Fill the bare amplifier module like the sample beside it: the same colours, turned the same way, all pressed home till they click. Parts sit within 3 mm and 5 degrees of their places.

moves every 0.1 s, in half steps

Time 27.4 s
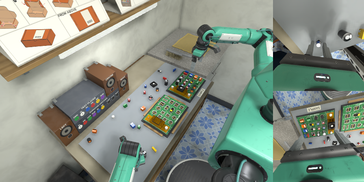C547 R586662449500600500437500422110e677625458 L484711313500600500596500526030e468636223

L502506499
hold
hold
L501498497500498500470
hold
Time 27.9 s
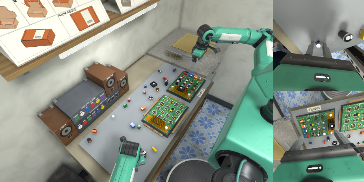C547 R586662449500600500437500422110e677625458 L484711313500600500596500527022e468637223

L502500499500500500500
hold
L504492503500504500500
L516460525500518500500
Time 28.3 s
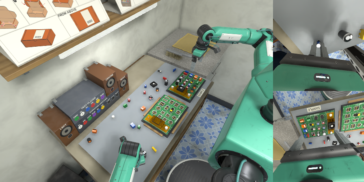C547 R586662449500600500437500422110e677625458 L485711313500600500597500526014e467637224

L532428553500536500500e469476563
L547424584500554500500e455472605
L557440603500568500500e452476636
L562466612500576500500e461486652
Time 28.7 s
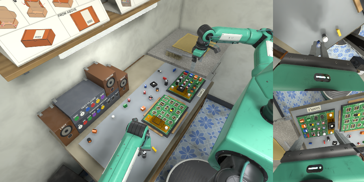C547 R586662449500600500437500422110e677625458 L494697330500600500599500488014e459631245

L563488614500576500500e472496655
L564498611500576500500e486502656
L564498611502576499500e502502648
L562498612502576499500e511502643
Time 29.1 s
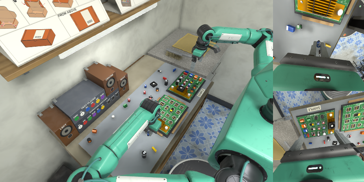C547 R586662449500600500438500422110e677625458 L508695355500600499576499435014e456631279

L562500612502576499500e524502638
L562500612502574499500e533502633
L558500605502572499500e539502620
L547498584502558499500
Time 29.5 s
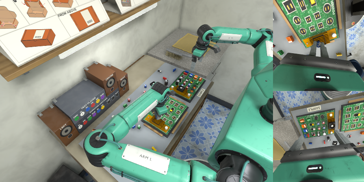C547 R586662449500600500437500422110e677625458 L521695380500600499529499404014e463630308

L531500556502540499500
L515502526502520499500
L503508505
L498534497
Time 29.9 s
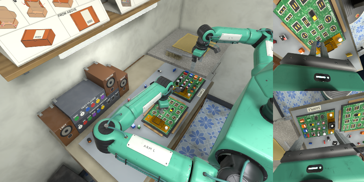C547 R586662449500600500437500422110e677624458 L526696388501600499510499401014e467631316

L500554496
L501538497
L501512497
hold
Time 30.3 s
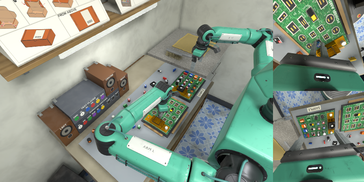C547 R586662449500600500437500422110e677624458 L526704388501600499511499401014e467636317

hold
hold
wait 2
L500498496
hold
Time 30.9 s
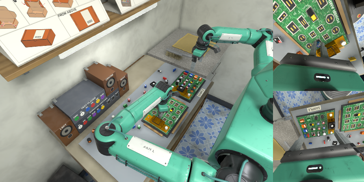C547 R586662449500600500437500422110e677625458 L526704388501600499511499401014e467636316

hold
hold
L499504498
L499510498
L498512497
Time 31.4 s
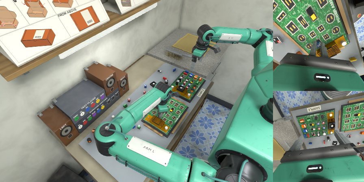C547 R586662449500600500437500422110e677625458 L525705388501600499511499401014e467636316

L501512497
L501522497
L498530497
L500530496
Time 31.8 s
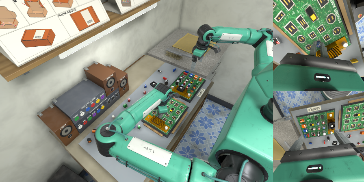C547 R586661449500600500437500422110e677624458 L525707388501600500511500401014e467638316

hold
L500516496
L500506496
L500502496
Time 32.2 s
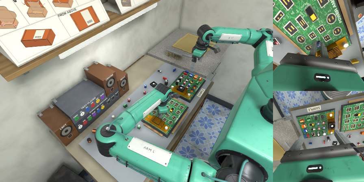C547 R586662449500600500438500422110e677625458 L525707388501600500511500401014e467638316

hold
hold
hold
L500502496500500500511
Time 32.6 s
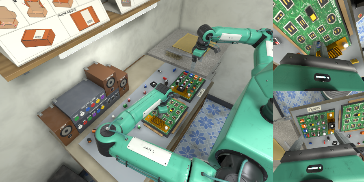C547 R586662449500600500437500422110e677625458 L525707388501600500511500401014e467638316

hold
hold
hold
L501492497
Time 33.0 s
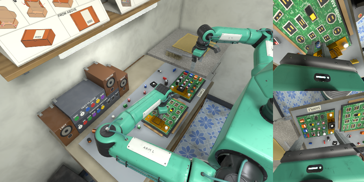C547 R586662449500600500437500422110e677625458 L525708388501600500511500401025e467638316

L501460497
L494430497
L470436491500502500500
L440458483500506500500
